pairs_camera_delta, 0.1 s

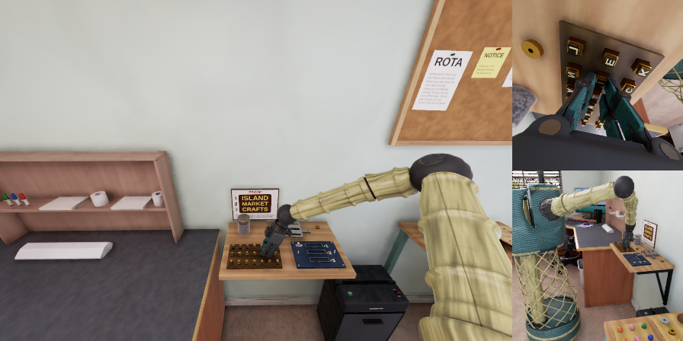R 49 386 822, -37 85 37, 1 41 -91, 19. Base. Camera 728, 0 -91 -41

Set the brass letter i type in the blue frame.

position x=+0 y=+0 z=+0 grip=-13 | base forward=+0 left=+0 turn_left=+0.0
